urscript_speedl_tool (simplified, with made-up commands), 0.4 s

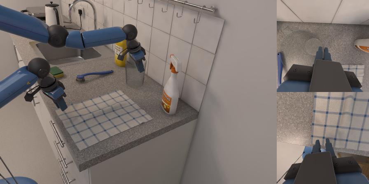R -300 578 762, 17 95 27, 79 3 -61, 21. L 48 508 1036, 31 93 20, 44 5 -90, 8. Camera 631, 4 53 84, 100 -7 0

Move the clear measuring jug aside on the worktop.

right: speedl(in_tool([0.000, 0.000, 0.000, 0.00, 0.00, 0.00]), a=5)
right: rq_move(199)
left: speedl(in_tool([-0.002, -0.001, 0.011, 0.01, -0.01, 0.01]), a=5)
left: rq_move(254)
